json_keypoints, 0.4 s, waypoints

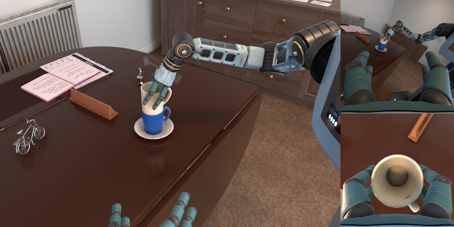R 442 -537 158, 47 -10 -88, -22 -98 0, 79, tips 18 -48 131, 19 48 131, -19 49 131, -19 -49 131. L 504 44 296, -31 -95 -7, -89 27 38, 112, tips 19 66 131, 19 -66 131, -19 -66 131, -19 66 131. Camera 530 383 764, -13 -79 -60, -99 16 0
{"right": {"points": [385.5, -524.4, 263.4, 452.5, -488.4, 158.1, 430.5, -585.4, 157.9], "thumb": [18.4, -48.0, 130.5], "index": [18.6, 47.6, 130.9], "middle": [-18.6, 48.8, 131.1], "ring": [-18.6, -48.8, 131.2]}, "left": {"points": [541.7, 157.7, 304.6, 445.7, 61.6, 321.2, 562.3, 26.6, 271.0], "thumb": [18.6, 66.1, 131.0], "index": [18.6, -66.2, 131.0], "middle": [-18.6, -66.2, 131.0], "ring": [-18.6, 66.2, 131.0]}}

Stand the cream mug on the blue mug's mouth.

{"right": {"points": [384.6, -523.8, 286.1, 455.2, -472.0, 180.9, 426.0, -600.5, 180.6], "thumb": [18.4, -65.3, 131.5], "index": [18.6, 66.1, 130.9], "middle": [-18.6, 65.9, 131.1], "ring": [-18.6, -65.6, 131.1]}, "left": {"points": [541.5, 157.7, 304.7, 445.4, 61.7, 321.3, 562.1, 26.6, 271.2]}}
